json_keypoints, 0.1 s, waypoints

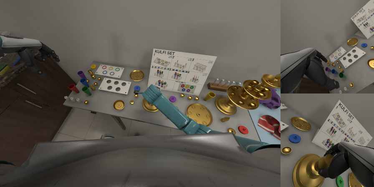R 409 -109 107, 0 1 -100, 84 -54 -1, 38, tips 16 19 124, 24 72 125, 6 72 125. L 410 351 395, 0 0 -100, -98 19 0, 50, tips 15 -2 125, 15 -91 126, 6 -43 74. Base. Head -3 59. Camera 99 -3 663, 52 -3 -85, -5 -100 0
{"right": {"points": [408.8, -110.3, 227.0, 384.3, -93.3, 107.3, 433.1, -124.8, 106.9], "thumb": [16.0, 19.1, 124.4], "index": [24.1, 72.5, 125.2], "middle": [6.5, 72.1, 125.5]}, "left": {"points": [410.0, 350.7, 514.6, 375.6, 357.5, 394.6, 444.4, 343.8, 394.6], "thumb": [15.4, -2.1, 124.6], "index": [15.1, -91.3, 125.7], "middle": [6.2, -43.3, 74.3]}, "base": [0.0, 0.0, 0.000], "head": [-0.048, 1.024]}

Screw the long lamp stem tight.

{"right": {"points": [408.4, -108.4, 227.8, 392.7, -92.8, 107.8, 424.2, -123.6, 107.7], "thumb": [17.7, 35.5, 121.3], "index": [23.1, 65.2, 124.3], "middle": [6.2, 62.5, 122.6]}, "left": {"points": [409.5, 350.4, 514.8, 375.5, 357.0, 394.8, 443.5, 343.4, 394.8], "thumb": [15.4, -2.7, 124.6], "index": [15.0, -91.4, 125.7], "middle": [6.2, -43.2, 74.3]}, "base": [-0.3, 0.4, 0.000]}
